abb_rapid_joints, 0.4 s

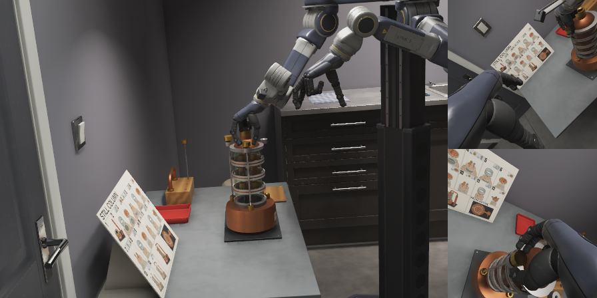R joints 11 39 -57 85 -5 -110 91, 514 -122 332, 0 0 -100, 59 -81 0, 32, tips 15 23 124, 24 70 125, 6 70 125, -10 40 64, -22 40 57. L joints 59 71 -67 92 85 -79 -23, 514 229 491, 0 0 -100, -64 77 0, 96, tips 15 12 123, 24 -106 124, 6 -106 125, -10 -41 66, -21 -39 60. Torso joints 809. Base. Camera 1533 1309 753, -53 -81 -24, -83 56 -8
T_ROB_R: MoveAbsJ [11.4,39.4,-57.5,84.9,-5.1,-110.4,90.9], vmax, fine, tool0;
T_ROB_R: g_MoveTo 32.1;
T_ROB_R: Set_thumb [14.8,23.1,124.0];
T_ROB_R: Set_index [23.6,70.5,125.2];
T_ROB_R: Set_middle [6.2,70.0,125.2];
T_ROB_R: Set_ring [-10.0,40.1,63.8];
T_ROB_R: Set_little [-22.1,40.0,57.0];
T_ROB_L: MoveAbsJ [58.8,71.1,-66.6,92.2,85.3,-78.8,-23.2], vmax, fine, tool0;
T_ROB_L: g_MoveTo 96.0;
T_ROB_L: Set_thumb [15.4,12.2,123.1];
T_ROB_L: Set_index [23.9,-106.4,124.1];
T_ROB_L: Set_middle [5.9,-105.9,125.4];
T_ROB_L: Set_ring [-10.3,-40.6,65.9];
T_ROB_L: Set_little [-21.2,-38.9,59.7];
Set_torso [809.0];
Set_base [0.0,0.0,0.0];

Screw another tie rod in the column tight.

T_ROB_R: MoveAbsJ [21.5,36.8,-64.6,92.7,-3.2,-100.5,75.4], vmax, fine, tool0;
T_ROB_R: g_MoveTo 32.4;
T_ROB_R: Set_thumb [14.9,22.9,124.0];
T_ROB_R: Set_index [23.4,69.8,125.2];
T_ROB_R: Set_middle [5.7,69.9,125.2];
T_ROB_R: Set_ring [-10.0,40.0,66.3];
T_ROB_R: Set_little [-21.0,39.7,59.0];
T_ROB_L: MoveAbsJ [58.8,71.2,-66.6,92.4,85.3,-78.8,-23.0], vmax, fine, tool0;
T_ROB_L: Set_thumb [15.4,12.1,122.4];
T_ROB_L: Set_index [23.9,-106.7,123.7];
T_ROB_L: Set_middle [5.9,-105.7,125.3];
T_ROB_L: Set_ring [-10.4,-40.6,65.3];
T_ROB_L: Set_little [-20.9,-39.2,59.6];
Set_base [-0.1,0.0,0.0];
